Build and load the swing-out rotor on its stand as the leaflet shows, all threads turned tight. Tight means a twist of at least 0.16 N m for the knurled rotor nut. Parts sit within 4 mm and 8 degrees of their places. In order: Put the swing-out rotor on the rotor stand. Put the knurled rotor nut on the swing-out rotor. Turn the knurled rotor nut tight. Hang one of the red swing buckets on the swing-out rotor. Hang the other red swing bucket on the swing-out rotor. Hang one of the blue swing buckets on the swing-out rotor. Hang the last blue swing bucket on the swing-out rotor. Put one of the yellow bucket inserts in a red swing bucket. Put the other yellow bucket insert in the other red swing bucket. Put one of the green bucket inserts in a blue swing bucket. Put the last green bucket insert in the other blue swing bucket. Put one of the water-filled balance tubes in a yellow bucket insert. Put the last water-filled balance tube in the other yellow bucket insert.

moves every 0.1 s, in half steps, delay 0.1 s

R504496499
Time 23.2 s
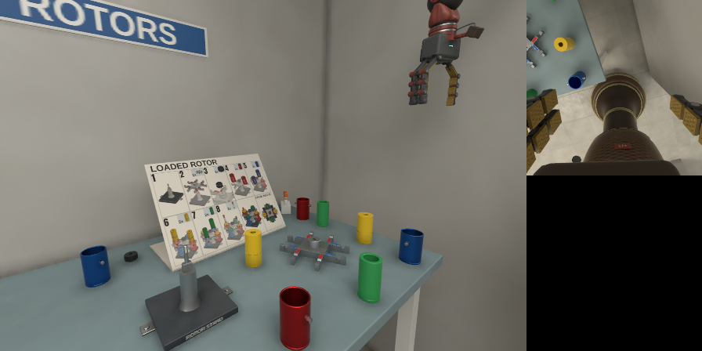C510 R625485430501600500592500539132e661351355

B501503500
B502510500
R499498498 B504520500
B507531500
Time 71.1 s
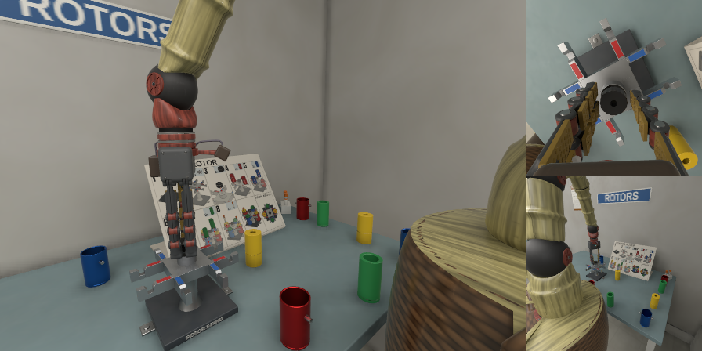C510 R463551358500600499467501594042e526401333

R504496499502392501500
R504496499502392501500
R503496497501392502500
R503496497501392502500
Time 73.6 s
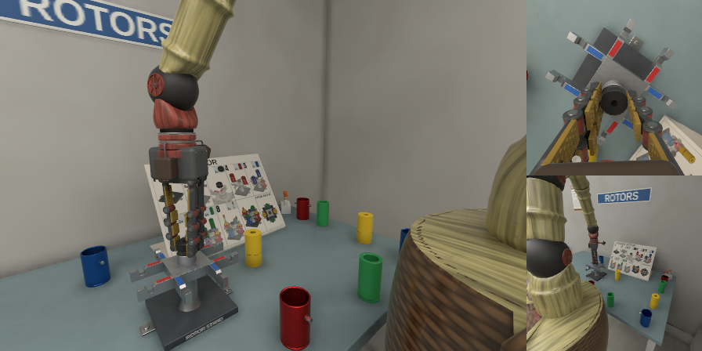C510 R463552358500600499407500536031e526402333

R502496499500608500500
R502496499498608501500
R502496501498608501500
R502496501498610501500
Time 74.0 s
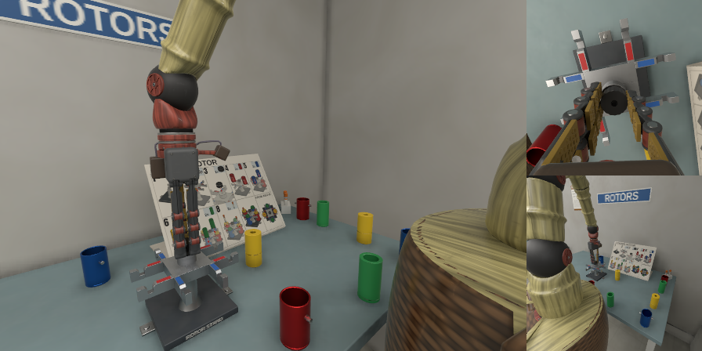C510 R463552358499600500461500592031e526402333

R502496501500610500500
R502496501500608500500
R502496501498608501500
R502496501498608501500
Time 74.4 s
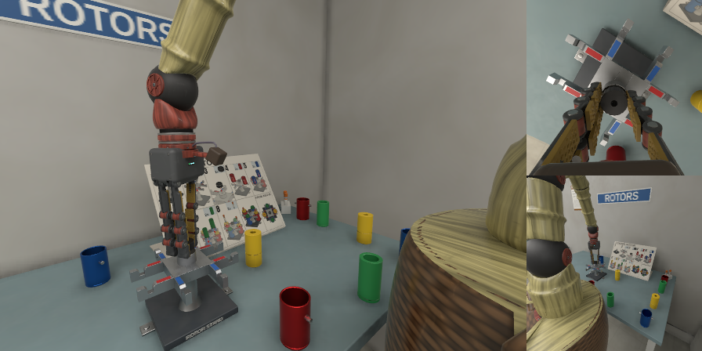C510 R463552358499600500540500592031e526402333

R502496501498608501500
R502496501499608498500
R504496501499610498500
R504496501500610500500
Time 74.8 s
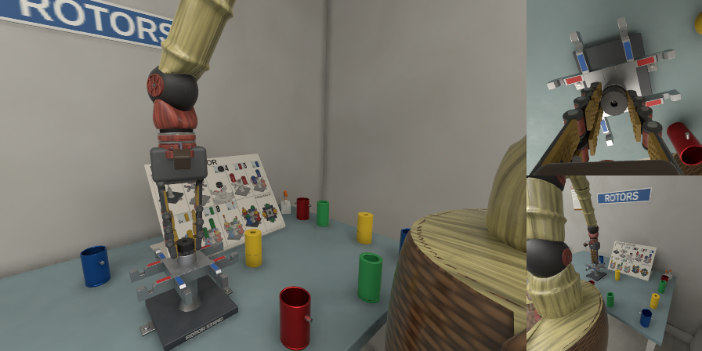C510 R463552358500600499594500534031e526402333

R504496501500608500500
R504496501500608500500
R504496501500608500500
R504496501500608500500
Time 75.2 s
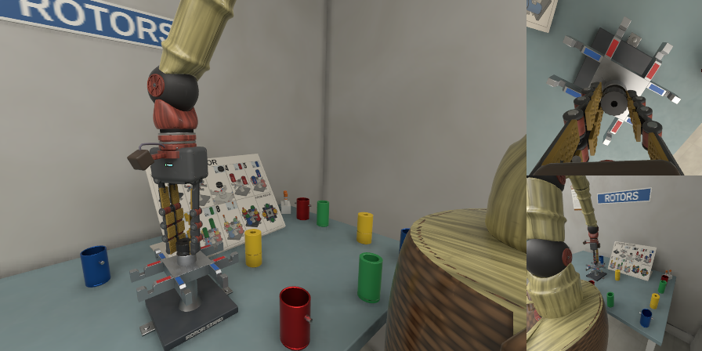C510 R463552358499600499590500455031e526402333

R504496499500608500500
R504496499499608498511
R504496499498608499500
R504496499498602501500
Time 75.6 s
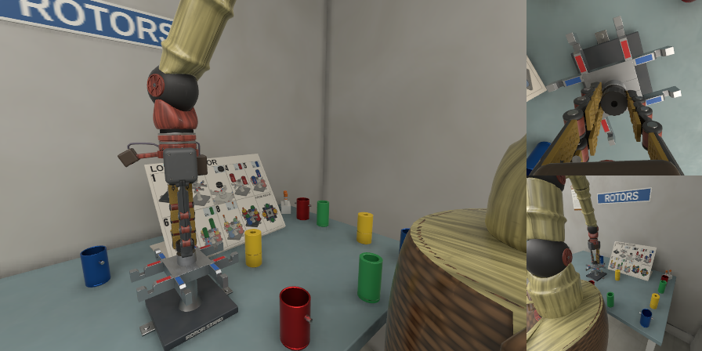C510 R463552358500600499530500405031e526402333

R504496499500564500500
R502496499500524500500
hold
hold
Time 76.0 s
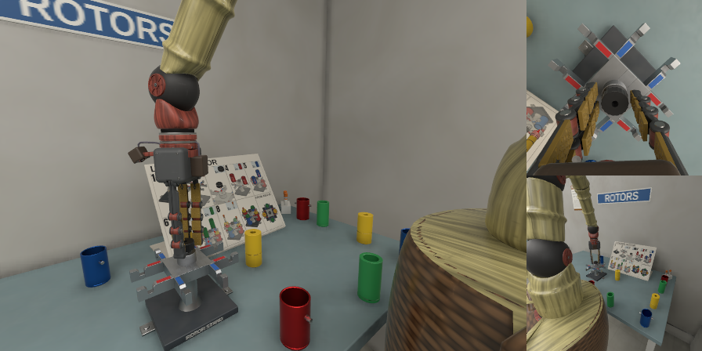C510 R463552359499600499491499400042e526402333

hold
hold
R504496499502454499500
R504496499502410499500
R502498499501394502500
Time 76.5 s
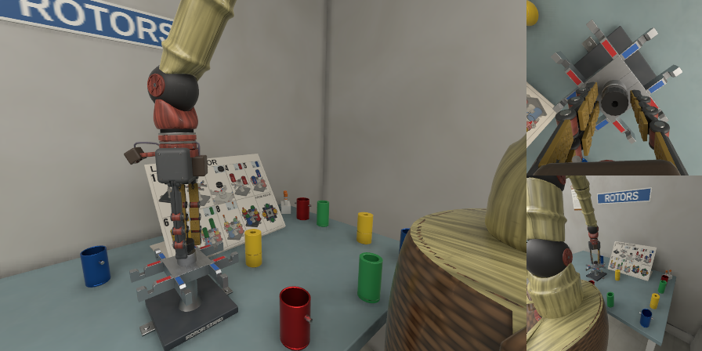C510 R463552359500600500514500401042e526402333

R502498499501392502500
R504496501500392500500
R504496499502392499500
R502496499502392501500
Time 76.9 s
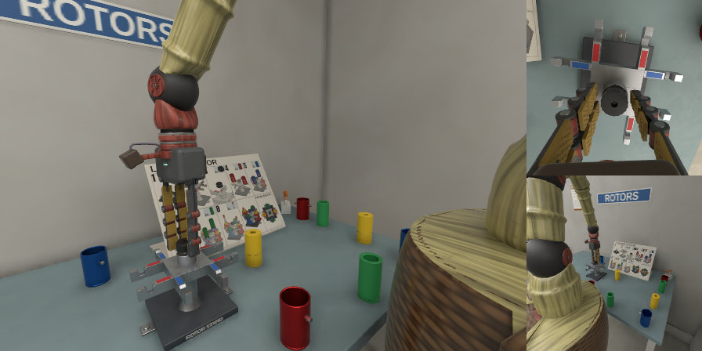C510 R463552359500600499581500441042e526402333

R502496499501392502500
R502496499500392500500
R504498499502392499500
R502498499502392501500
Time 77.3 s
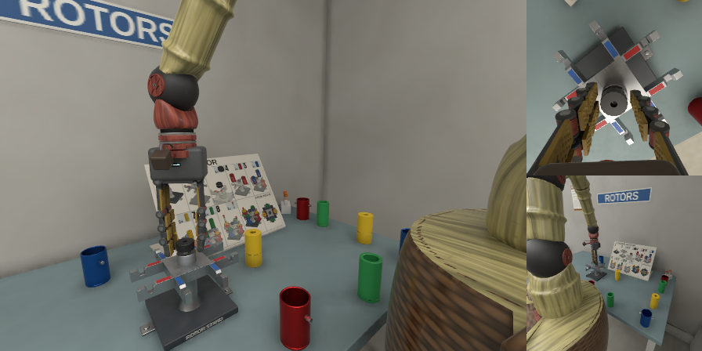C510 R463552359500600499598500518042e526402333

R502496499501392502500
R502496499500392500500
R502496499502392499500
R501496498502392501500
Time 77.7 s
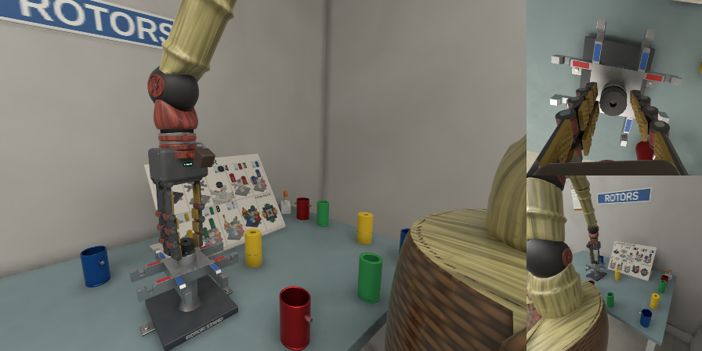C510 R463552359500600499555501583042e526402333

R501496498501392502500
R504496499500392500500
R504496499502392499500
R502496499502392501500
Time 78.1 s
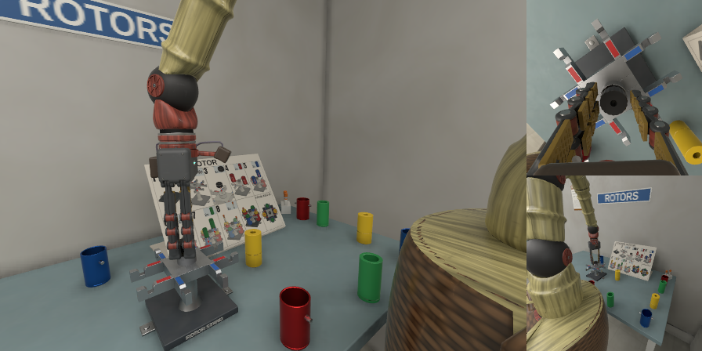C510 R463552359500600499478501598042e526402333

R501496498501392502500
R504496499501392502500
R504496499501392502500
R504496499502392501500
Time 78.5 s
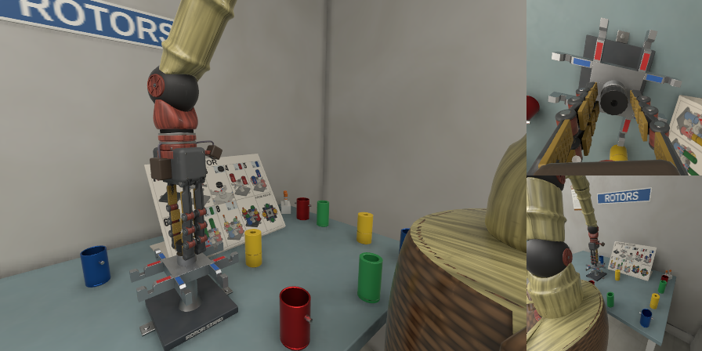C510 R463552358499600499414500551042e526402333

R502496499502392501500
R501496498502392499500
R502496499500392500480
R504496499501392502500
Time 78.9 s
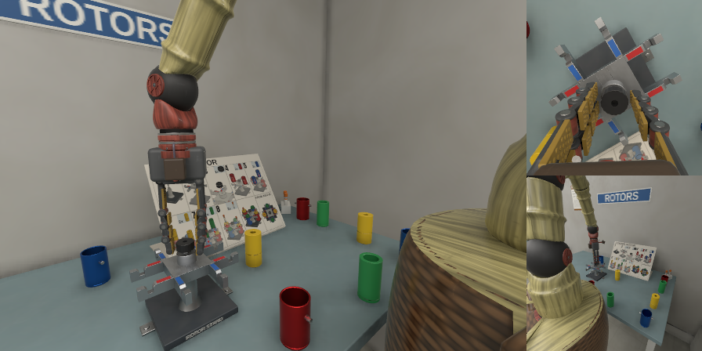C510 R463552358500600500404500474042e526402333

R504496499501398502500
R504496499500436500500
R502496499500478500500
R504498499
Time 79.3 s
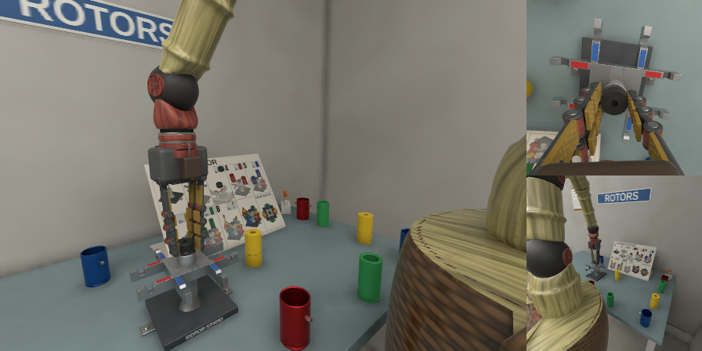C510 R463552358500600499434499424031e527402333

hold
R504498499500500500500
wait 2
R504498499500544500500
R504498499500588500500
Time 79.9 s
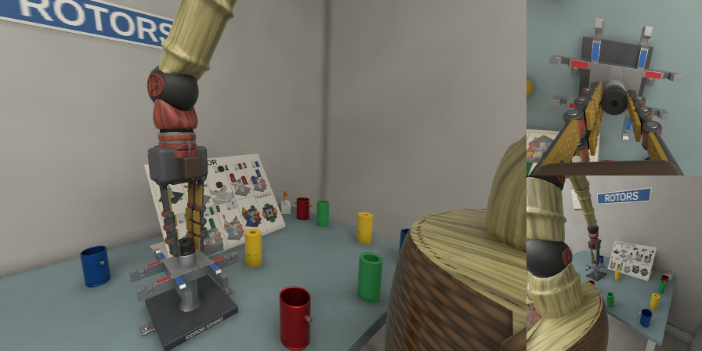C510 R463552358500600499432499427030e527402333

R504498499500604500500
R502498499500604500500
R502498499498606499500
R502498499498606499500
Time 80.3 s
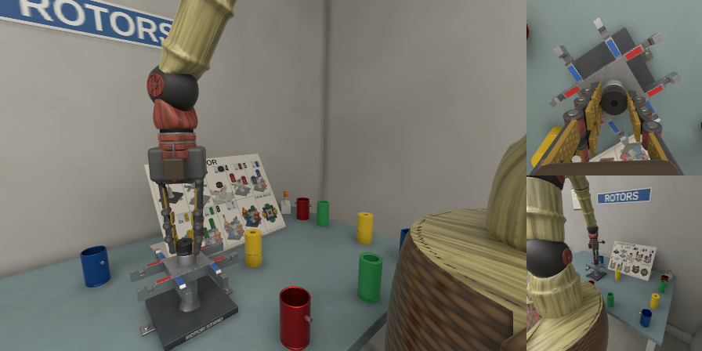C510 R463552358499600500400499495030e527402333

R502498499498606501500
R502498499500606500500
R502498499498606499500
R502498501498606499500
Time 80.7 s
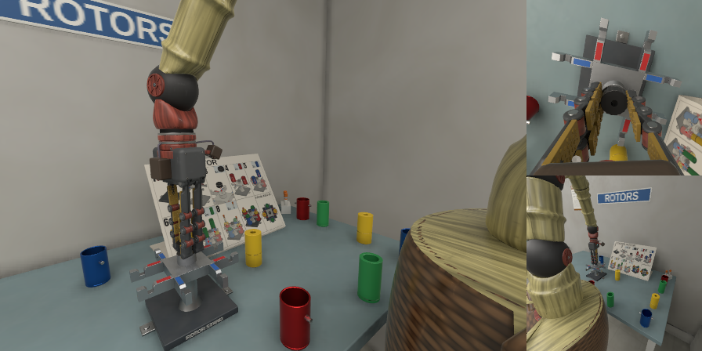C510 R463552358499600500426500567030e527402333

R502498501498606499500
R502498501498606501500
R502498501498606501500
R502498501498606501500
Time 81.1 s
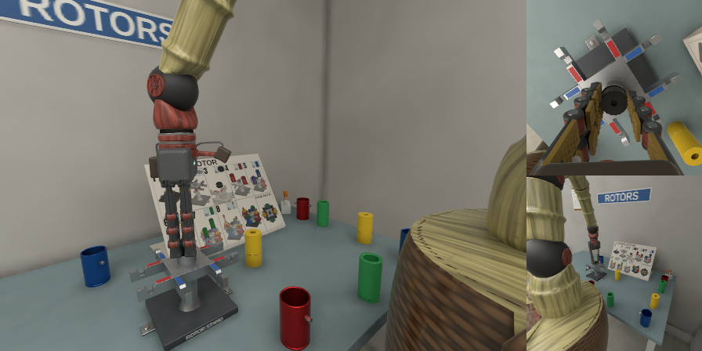C510 R463552358499600500496500600030e527402333

R502498501498606499500
R502498501498606499500
R502498501498606501500
R502498501500606500500
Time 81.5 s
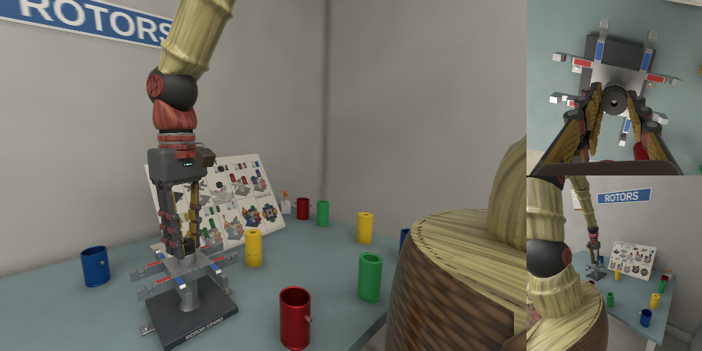C510 R463552358500600499568501573030e526402333

R504498501500606500500
R504498501500602500500
R504498501500576500500
R504498501500550500500
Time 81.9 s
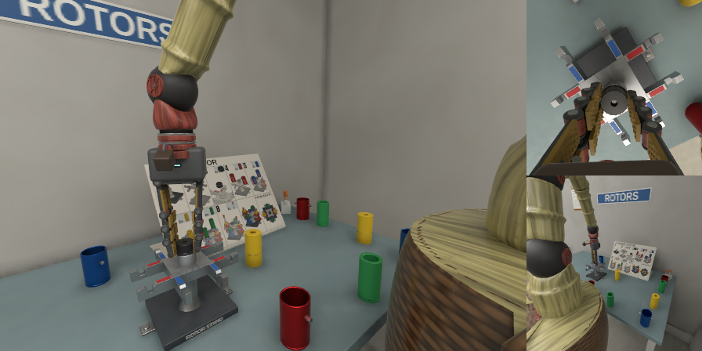C510 R463552358500600500600500507030e526402333

R504498501500538500500
R504498501500536500500
R504498501498534501500
R504498501498534501500
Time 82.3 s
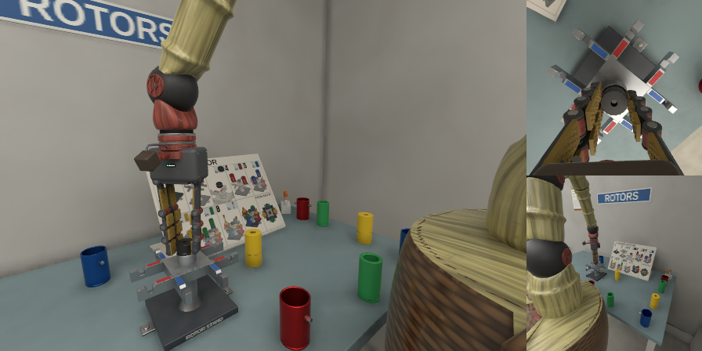C510 R463552358499600500598500478030e526402333

R504498501500534500500
R504498501500534500500
R504498501500534500500
R504498501499536498500
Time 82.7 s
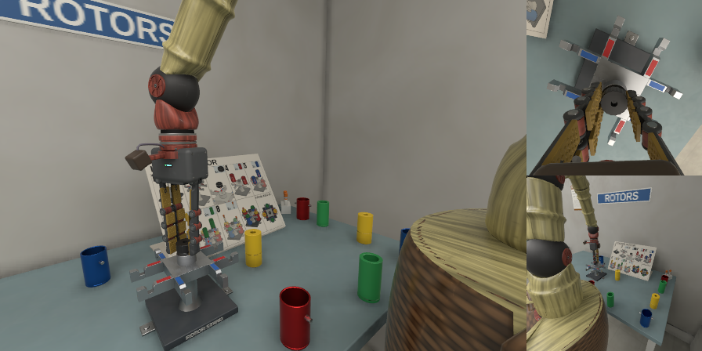C510 R463552358499600499589501454030e527402333

R504498501499536498500
R504498501500534500500
R504498501500534500500
R504498501499534498500
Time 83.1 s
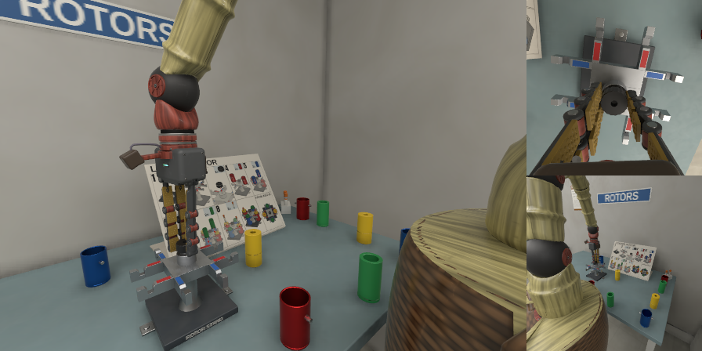C510 R463552358499600499574500433030e527402333

R504498501499526498500
R502496499500494500500
hold
hold
